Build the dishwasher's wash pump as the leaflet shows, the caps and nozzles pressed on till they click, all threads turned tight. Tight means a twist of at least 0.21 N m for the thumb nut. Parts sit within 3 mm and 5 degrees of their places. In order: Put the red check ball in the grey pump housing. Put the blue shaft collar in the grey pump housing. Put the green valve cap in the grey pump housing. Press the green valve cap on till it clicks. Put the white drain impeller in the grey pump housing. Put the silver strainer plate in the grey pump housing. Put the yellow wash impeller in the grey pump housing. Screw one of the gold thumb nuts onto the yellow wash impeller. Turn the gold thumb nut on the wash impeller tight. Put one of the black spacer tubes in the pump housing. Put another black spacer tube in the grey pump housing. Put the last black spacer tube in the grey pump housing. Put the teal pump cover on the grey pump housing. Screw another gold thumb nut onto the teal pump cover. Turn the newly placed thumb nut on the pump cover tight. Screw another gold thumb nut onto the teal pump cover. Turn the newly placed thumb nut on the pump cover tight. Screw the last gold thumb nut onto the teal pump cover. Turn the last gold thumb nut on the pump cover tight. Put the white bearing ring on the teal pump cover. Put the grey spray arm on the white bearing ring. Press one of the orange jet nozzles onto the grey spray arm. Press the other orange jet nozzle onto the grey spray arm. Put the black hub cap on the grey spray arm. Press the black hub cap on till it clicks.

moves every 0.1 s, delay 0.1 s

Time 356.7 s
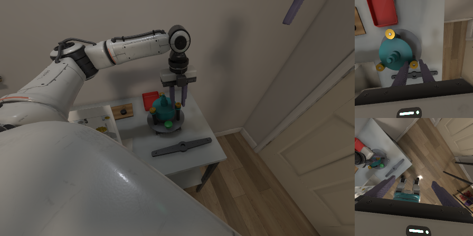C548 R558510300500600500582500443128e565473231 L500594351500600501592500540037e427536334 E535548

L501500500500443499477
L500500500499453500500
L500500500500466500500e500498501
L500500500500481500500
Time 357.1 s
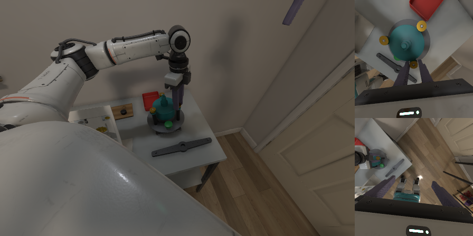C548 R558510300500600500582500443128e565473231 L500594351500600500538500592026e428537334 E535548

hold
hold
hold
hold
L500500500500513500500
